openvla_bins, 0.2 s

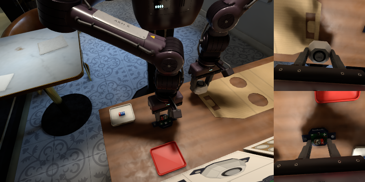R 106 98 589, 8 66 75, -95 29 -14, 42. L 265 -22 632, 9 66 75, -95 29 -14, 57. Base. Camera 544, -9 -66 -75

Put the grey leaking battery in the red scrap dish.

128 128 128 128 128 128 4 128 128 128 128 128 128 110 128 128 128
